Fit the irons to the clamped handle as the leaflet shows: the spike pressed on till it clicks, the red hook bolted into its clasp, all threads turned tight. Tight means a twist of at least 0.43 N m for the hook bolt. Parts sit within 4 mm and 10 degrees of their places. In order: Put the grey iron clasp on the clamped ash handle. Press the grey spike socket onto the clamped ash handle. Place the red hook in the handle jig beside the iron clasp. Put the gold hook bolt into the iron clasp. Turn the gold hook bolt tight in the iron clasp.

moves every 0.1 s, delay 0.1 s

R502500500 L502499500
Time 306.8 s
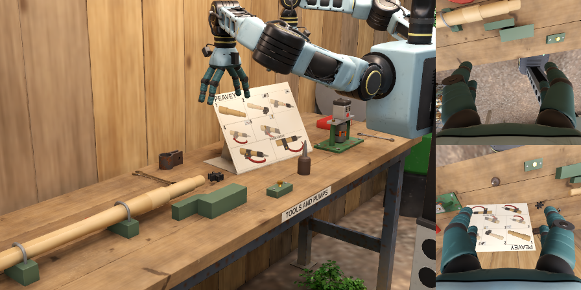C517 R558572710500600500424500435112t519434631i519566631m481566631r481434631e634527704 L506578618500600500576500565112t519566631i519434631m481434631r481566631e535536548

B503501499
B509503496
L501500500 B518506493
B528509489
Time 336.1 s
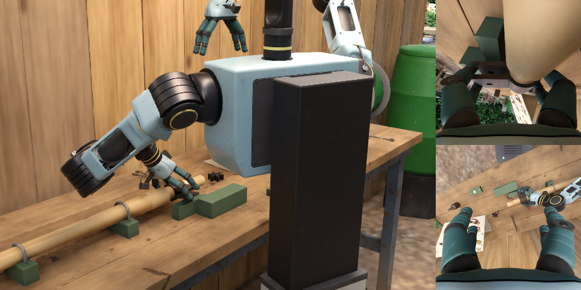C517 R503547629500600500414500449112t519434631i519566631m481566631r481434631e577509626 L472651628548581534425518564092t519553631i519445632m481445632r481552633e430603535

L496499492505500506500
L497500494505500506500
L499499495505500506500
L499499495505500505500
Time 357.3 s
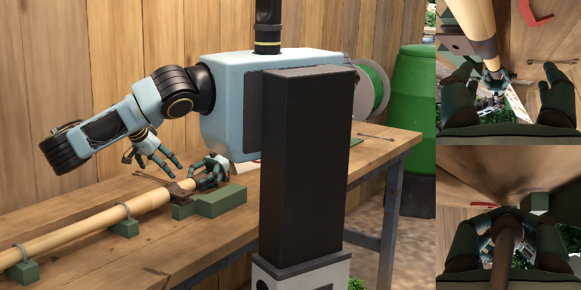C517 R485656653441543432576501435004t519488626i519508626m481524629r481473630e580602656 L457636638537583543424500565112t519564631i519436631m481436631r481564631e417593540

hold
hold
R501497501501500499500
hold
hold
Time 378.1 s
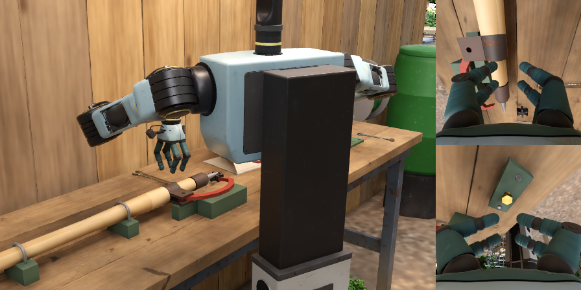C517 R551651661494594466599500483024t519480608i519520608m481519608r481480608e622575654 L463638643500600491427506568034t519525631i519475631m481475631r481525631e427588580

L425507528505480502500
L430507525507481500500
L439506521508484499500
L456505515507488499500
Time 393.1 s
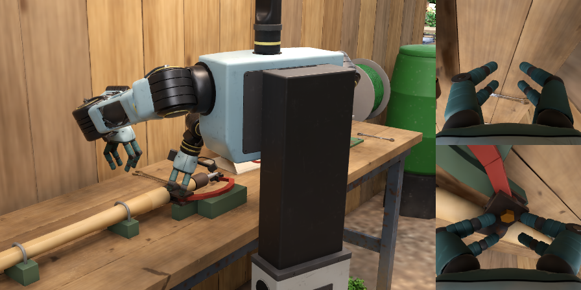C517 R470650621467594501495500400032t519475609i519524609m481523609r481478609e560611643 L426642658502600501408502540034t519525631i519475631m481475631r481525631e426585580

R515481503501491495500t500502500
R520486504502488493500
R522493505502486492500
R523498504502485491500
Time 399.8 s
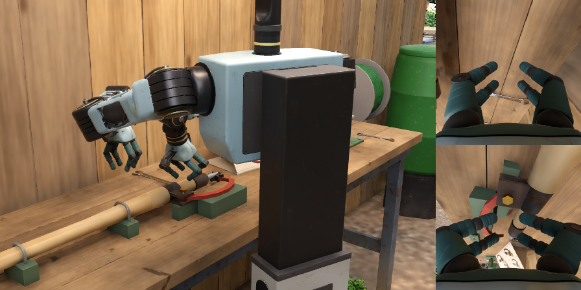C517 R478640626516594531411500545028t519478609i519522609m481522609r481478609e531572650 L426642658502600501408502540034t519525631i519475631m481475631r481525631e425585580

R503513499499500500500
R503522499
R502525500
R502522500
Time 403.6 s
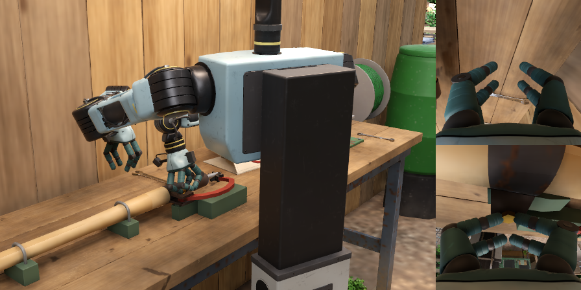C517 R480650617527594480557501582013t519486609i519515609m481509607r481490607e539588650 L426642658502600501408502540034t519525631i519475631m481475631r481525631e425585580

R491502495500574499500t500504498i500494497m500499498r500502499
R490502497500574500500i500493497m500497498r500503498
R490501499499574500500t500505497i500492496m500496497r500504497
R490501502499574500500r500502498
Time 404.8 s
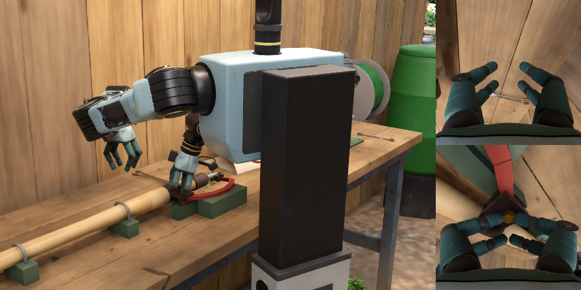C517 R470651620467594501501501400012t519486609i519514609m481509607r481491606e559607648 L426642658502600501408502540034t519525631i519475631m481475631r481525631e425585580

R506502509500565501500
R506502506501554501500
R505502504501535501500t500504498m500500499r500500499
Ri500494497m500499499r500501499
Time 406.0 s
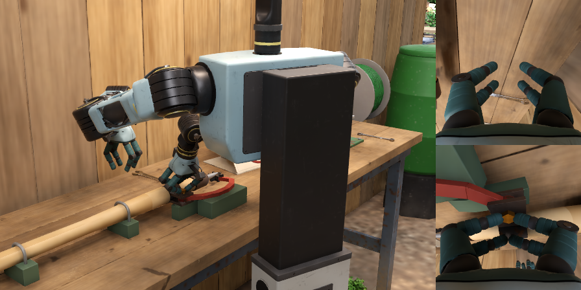C517 R472651625480594527422501438012t519486609i519514608m481508605r481491605e553612638 L426642658502600501408502540034t519525631i519475631m481475631r481525631e426585580

R502502500500501500500e492475524
Re494484514
Rm500499500
Ri500494498
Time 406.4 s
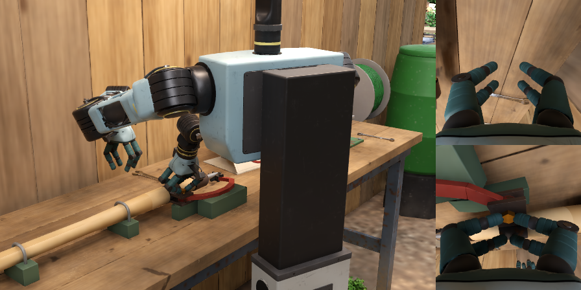C517 R472651625480594527421501438012t519486609i519514608m481509606r481491606e551604646 L426642658502600501408502540034t519525631i519475631m481475631r481525631e426585580

Rr500501500
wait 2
R501502500500500500500t500502499i500497499r500499500
R501501500t500501500i500501500r500499500
R501499500500496500500t500498500i500502500m500502500r500497500
R501498499501493501500t500495500i500504500m500505500r500495500
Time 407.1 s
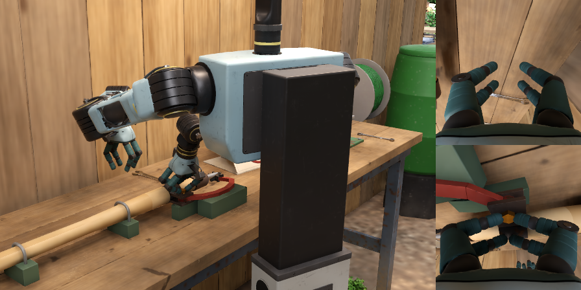C517 R472651625480595526422501438013t519486609i519515608m481508606r481491606e550604646 L426642658502600501408502540034t519525631i519475631m481475631r481525631e425585580

Rt500493500i500506500m500509501r500492501
R502499500501496501500t500495500i500506500m500509502r500492502
Rt500498500i500502500m500507502
Rm500504502r500496502
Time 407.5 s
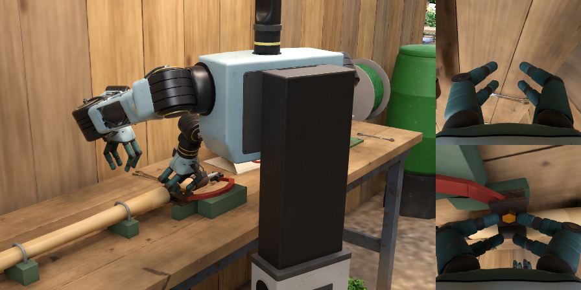C517 R472650625478594525426501433025t519480609i519520609m481515607r481484607e551603647 L426642658502600501408502540034t519525631i519475631m481475631r481525631e425585580

hold
hold
R501500499500501500500t500505500i500496500m500496500r500505500
Rm500496500r500505500
Rt500505500i500496500m500495500r500505500
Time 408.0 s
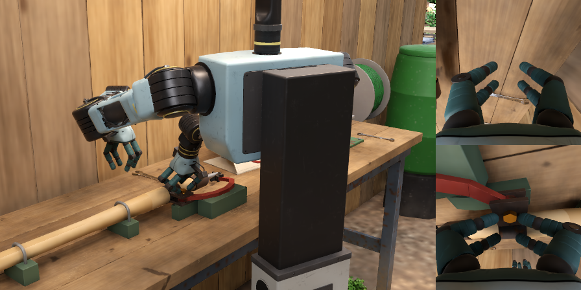C517 R472650625478594525426501433023t519480609i519520608m481518609r481481609e551603648 L426642658502600501408502540034t519525631i519475631m481475631r481525631e425585580

R501499500500501500500t500504500i500496500
R501499499500500500500t500503498i500494497m500495497r500506497
Rt500508494i500487491m500487491r500513490
R500500499500499501500t500510492i500485488m500486489r500515488
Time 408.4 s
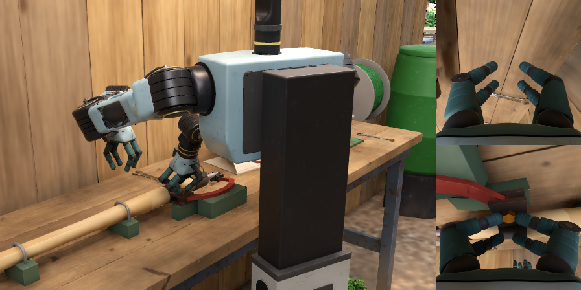C517 R472650625478594525425501434014t519486609i519516609m481513608r481487608e551603647 L426642658502600501408502540034t519525631i519475631m481475631r481525631e425585580

Rt500508494i500488491m500492494r500508494
R501499499t500507497i500490494m500497500r500503500
Rt500505498i500492496m500499502r500500502
Rt500504499i500494497m500501502r500499502
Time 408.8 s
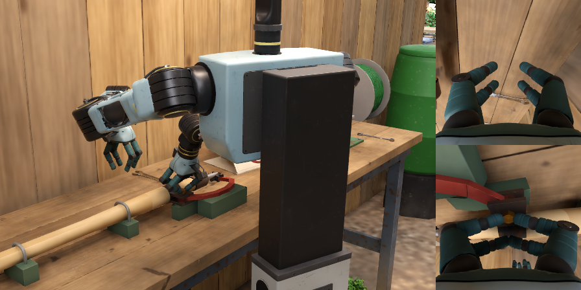C517 R472651625477594525426500433011t519487607i519514608m481506603r481494603e551603647 L426642658502600501408502540034t519525631i519475631m481475631r481525631e425585580

Rt500503499i500495498m500502502r500498502
Ri500497498m500503501r500498501
Rt500502499i500497499m500503502r500497502
Rt500501499i500499499m500501500r500499500
R501499500499500499500t500500499i500499500m500498499r500501499
R500499499499492499500t500498500i500502500m500500499r500499499
R499499497500479500500t500496500i500504500m500503500r500497500
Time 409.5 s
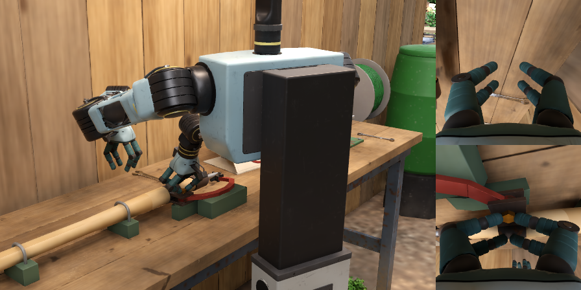C517 R472650625477594525426500433014t519485609i519515609m481509607r481491606e551603647 L426642658502600501408502540034t519525631i519475631m481475631r481525631e425585580

R498499494501461501500t500493500i500507499m500510501r500490501
R497499491500444501500t500494500i500505500m500510502r500490502
R498499490500433500500t500498500i500502500m500508502r500492502
R500499488500428500500
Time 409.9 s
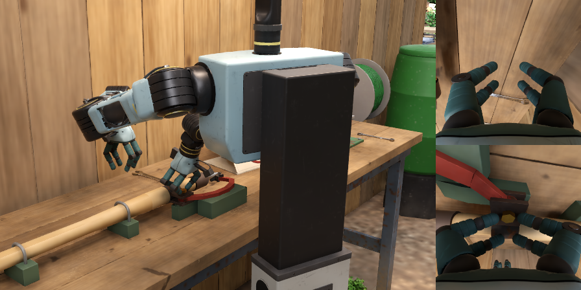C517 R471650623470594515455500411026t519479609i519521609m481516607r481484607e554601651 L426642658502600501408502540034t519525631i519475631m481475631r481525631e425585580

R502499488500426500500
R504499488499426500500r500498501
R506499489499426500500m500501501r500499501
R508499490499426500500
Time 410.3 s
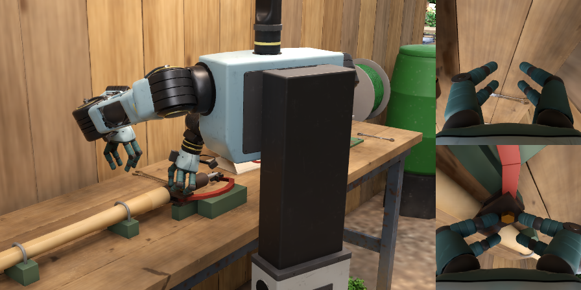C517 R471650618469595489537501407025t519479609i519521609m481520608r481480608e557594657 L426642658502600501408502540034t519525631i519475631m481475631r481525631e425585580

R510499492499426500500
R512499494499425500500
R513499496499425500500
R514499498499425500500
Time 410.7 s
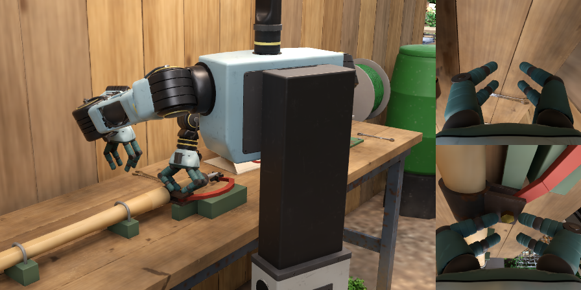C517 R474650615489595469594500467025t519479609i519521609m481520609r481480609e552589658 L426642658502600501408502540034t519525631i519475631m481475631r481525631e425585580

R513498501499425500500
R512499504499425500500
R511499507499426500500
R509499509500426500500
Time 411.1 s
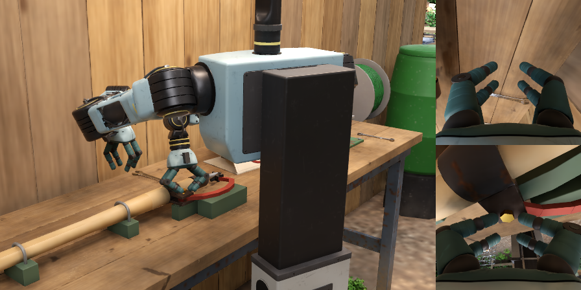C517 R479650616517594471586500551025t519479609i519521609m481520609r481480609e542585654 L426642658502600501408502540034t519525631i519475631m481475631r481525631e425585580

R508499510500426500500
R505499511500425500500
R502499512500425500500
R500499513500426500500
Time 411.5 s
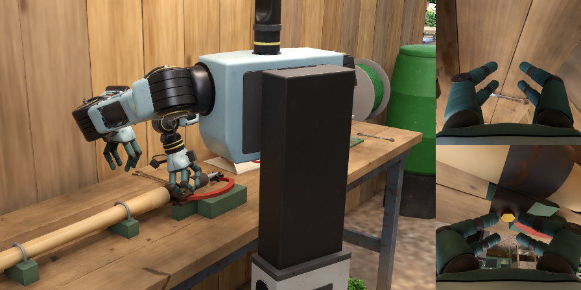C517 R482650619533594494517500598025t519479609i519521609m481520609r481480609e533580649 L426642658502600501408502540034t519525631i519475631m481475631r481525631e425585580

R497500512500426500500
R495500510500426500500
R494500508500431500500
R494499506500440500500
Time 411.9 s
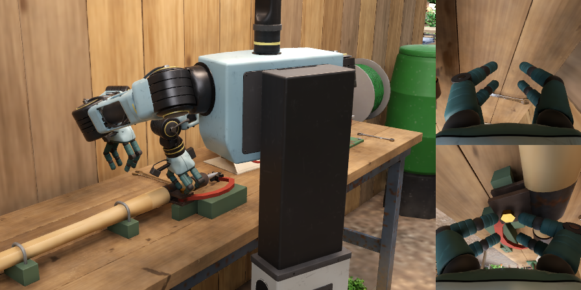C517 R480650624526594521436500577025t519479609i519521609m481520609r481480609e530575648 L426642658502600501408502540034t519525631i519475631m481475631r481525631e425585580

R495499503500457500500
R498500501500475500500
hold
R501500500
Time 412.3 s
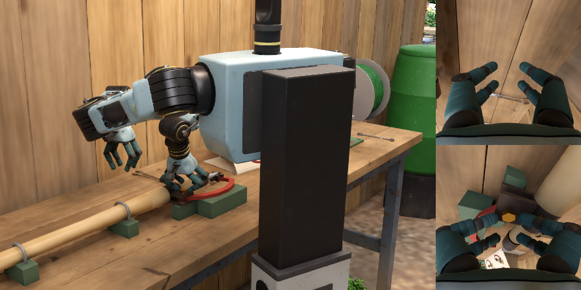C517 R478650626510594532405500530025t519479609i519521609m481520609r481480609e530570649 L426642658502600501408502540034t519525631i519475631m481475631r481525631e425585580

hold
hold
R501499500500501500500t500505500i500495500m500495500r500505500
R502500500500502500500
Rt500505500i500495500m500495500r500505500
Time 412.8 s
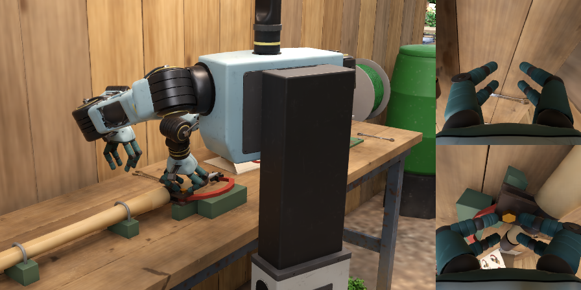C517 R478650626510594532404500528023t519480609i519520609m481519609r481480609e530570649 L426642658502600501408502540034t519525631i519475631m481475631r481525631e425585580

R502500499500503500500t500500501i500499500m500499500r500501500
R503499498500514500500t500504497i500493495m500493495r500507495
R505500497500528500500t500509493i500486490m500486489r500514490
R508500495500546500500t500511491i500483487m500484487r500516487
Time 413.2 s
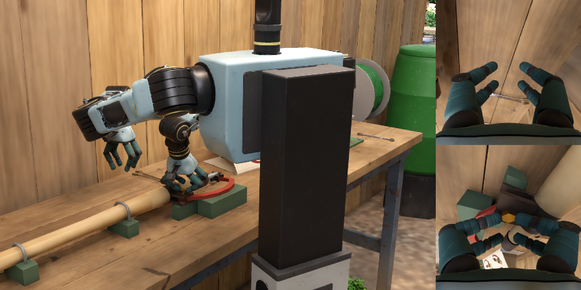C517 R478650626512594532406501533015t519485609i519516608m481514608r481485608e530571649 L426642658502600501408502540034t519525631i519475631m481475631r481525631e425585580

R509499492500559500500m500489491r500511491
R509499490501568500500t500510495i500485490m500494498r500506498
R507499488501571500500t500508496i500487492m500496500r500504500e507520499
R505499487501572500500t500507497i500489493m500497500r500502500
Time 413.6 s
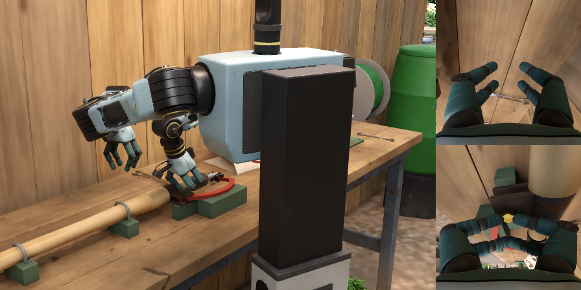C517 R481650624528594519442501581011t519487607i519513607m481505602r481494602e530575647 L426642658502600501408502540034t519525631i519475631m481475631r481525631e425585580

R502500487500573500500t500505497i500491494m500499500r500501500
R500500487500573500500t500504499i500493496m500501501r500499501
R497500488500573500500t500503499i500495497m500503502r500497502
R495500489500572500500t500502499i500496498m500504502r500496502
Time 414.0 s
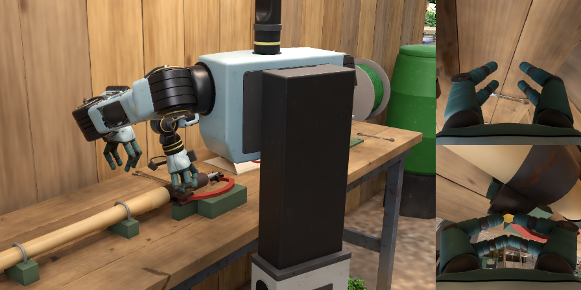C517 R481650619533594492522501598012t519486608i519514608m481506605r481493605e533581649 L426642658502600501408502540034t519525631i519475631m481475631r481525631e425585580

R493500491500572500500t500501499i500497498m500504502r500496502
R492500493500572500500t500501500i500497499m500503502
R490500495500573500500
R490500498500573500500t500503499i500495498m500499500r500501500
